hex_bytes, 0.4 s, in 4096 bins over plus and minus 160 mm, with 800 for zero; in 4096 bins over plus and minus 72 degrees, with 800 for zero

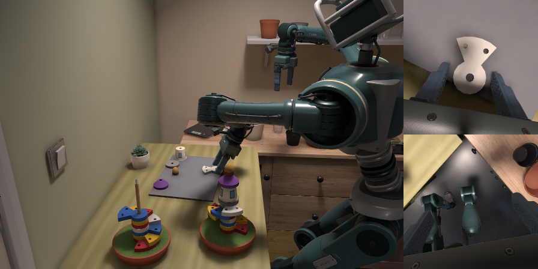R 328 351 1380, 0 100 0, 59 0 81, 110. L 53 623 1191, -46 89 -4, -7 0 100, 59. Base. Camera 649, 0 38 93, 100 1 0

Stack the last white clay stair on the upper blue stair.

8008008008008008000008058007F8800800800B09800800800
